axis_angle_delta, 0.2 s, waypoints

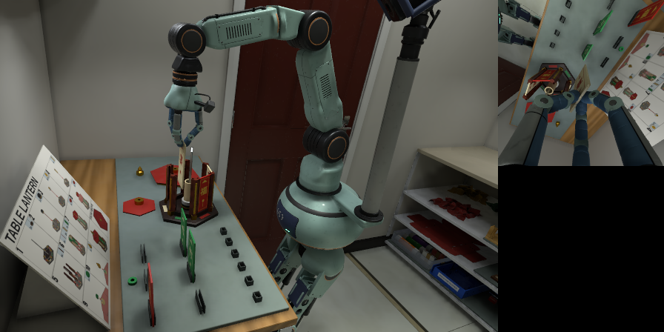R 495 50 329, 1 1 -100, 100 -1 1, 0, tips 0 -10 146, 5 4 145, -6 4 145. Base. Camera 664 823 626, -40 -82 -40, -92 38 13

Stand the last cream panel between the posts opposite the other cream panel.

position: -0.1 -5.2 -0.6; rotation: -0.98 0.10 -0.16 0.4; gripper: 1.1; thumb: 0.0 1.8 -1.0; index: -2.0 -1.3 -1.6; middle: 2.0 -1.2 -1.5
base: 0.0 0.0 0.0
